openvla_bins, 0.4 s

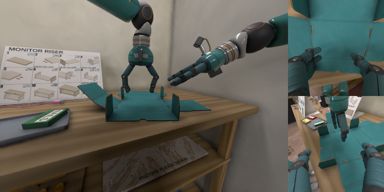R 103 -51 326, -85 46 25, 20 -17 97, 126, tips 0 -75 145, 12 73 147, -12 74 147. L -16 -29 375, -4 96 29, 100 4 2, 76, tips 0 47 146, 12 -46 147, -12 -45 146. Base. Head -3 13. Camera 134, 0 -97 -23

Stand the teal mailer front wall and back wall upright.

128 133 121 165 94 155 255 128 128 128 128 128 128 128 128 128 128 159 136 128 128 128 153 128 128 128 128 128 128 128 128 128 128 128 128 128 128
